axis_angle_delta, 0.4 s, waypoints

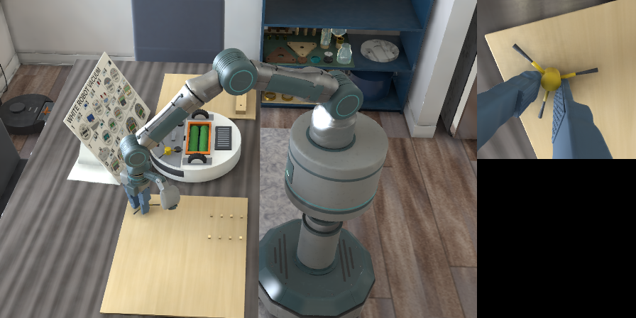R 643 268 780, -2 1 -100, -86 51 2, 20. Base. Camera 337 1475 2103, 0 -74 -67, -100 -2 2

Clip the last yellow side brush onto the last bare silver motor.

position: -0.1 -0.9 7.0; rotation: 0.02 -0.10 -1.00 2.8; gripper: 0.0
